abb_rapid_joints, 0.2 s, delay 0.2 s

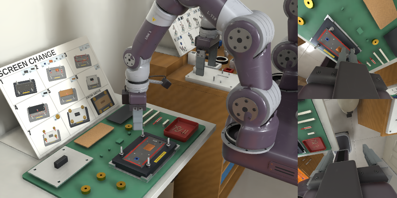R joints 0 -1 21 120 0 40 1, 346 -187 176, 0 0 -100, 0 -100 0, 94. L joints -2 13 30 105 -1 32 39, 402 180 101, -1 1 -100, 59 -81 -1, 13. Torso joints 687. Base. Camera -127 947 682, 47 -75 -47, -84 -54 1
T_ROB_R: MoveAbsJ [-0.4,-0.8,20.9,120.1,-0.2,39.8,0.5], vmax, fine, tool0;
T_ROB_R: g_MoveTo 94.0;
T_ROB_L: MoveAbsJ [-1.9,12.9,30.4,104.8,-1.3,32.2,39.0], vmax, fine, tool0;
T_ROB_L: g_MoveTo 12.9;
Set_torso [687.1];
Set_base [0.0,0.0,0.0];

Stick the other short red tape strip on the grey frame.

T_ROB_R: MoveAbsJ [-0.3,-0.8,20.9,120.1,-0.1,39.8,0.4], vmax, fine, tool0;
T_ROB_L: MoveAbsJ [-11.7,16.4,29.0,100.5,-0.2,34.4,78.6], vmax, fine, tool0;
